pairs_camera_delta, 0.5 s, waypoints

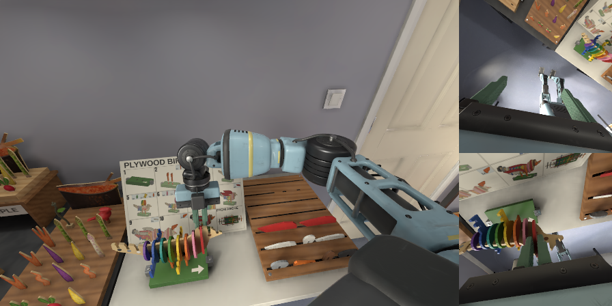R -79 202 511, 4 96 27, 99 -8 13, 10. L -401 112 84, 0 85 53, 88 -25 40, 110. Base. Head -28 32. Camera 600, 0 -85 -53

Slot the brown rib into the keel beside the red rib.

R: position x=+0 y=-38 z=-12 rotation rx=+0.1 ry=+0.0 rz=+0.0 grip=+1 | L: position x=+0 y=+0 z=+0 rotation rx=+0.7 ry=-0.3 rz=+0.4 | base forward=+0 left=+0 turn_left=+0.0
